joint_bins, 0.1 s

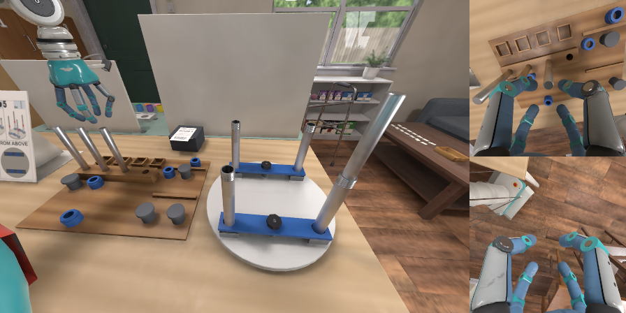R joints 60 107 -45 131 -67 90 -48, 296 -400 1186, 0 0 -100, 1 -100 0, 47, tips 0 -30 123, 29 0 123, 0 30 123, -30 0 123. L joints 40 111 -69 110 -79 58 -22, 295 573 1017, 0 1 -100, 85 -52 -1, 42, tips 0 28 123, 28 0 123, 0 -27 123, -27 0 123. Torso joints 563. Base. Head 32 36. Camera 150 46 1173, 69 43 -59, 53 -85 0

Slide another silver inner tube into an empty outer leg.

128 128 128 128 128 128 128 94 128 128 128 128 128 128 128 128 128 128 128 128 126 125 127 127 126 125 129 84 128 128 128 128 128 128 128 128 128 128 128 128 128 128 128 128 128 128
